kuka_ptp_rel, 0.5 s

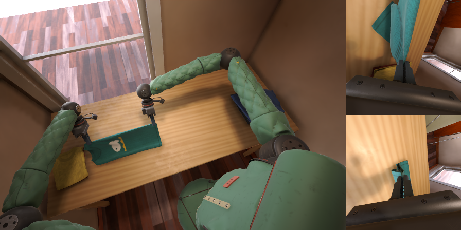R joints 89 39 -100 104 -57 80 -3, 653 -63 130, -52 27 -81, -72 37 59, 4. L joints 98 34 -113 79 109 -106 -76, 826 278 143, -50 26 -82, -73 38 57, 4. Torso joints 661. Base. Camera 284 154 1001, 33 -34 -88, -72 -69 0

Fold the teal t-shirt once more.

R: PTP_REL {A1 -3.15, A2 -0.59, A3 0.54, A4 -5.91, A5 3.71, A6 2.65, A7 -5.52}
R: GRIP(5.8)
L: PTP_REL {A1 -1.85, A2 -5.27, A3 -2.81, A4 -7.85, A5 1.63, A6 -1.07, A7 -3.32}
L: GRIP(5.0)
SET_torso({t1 -1.3})
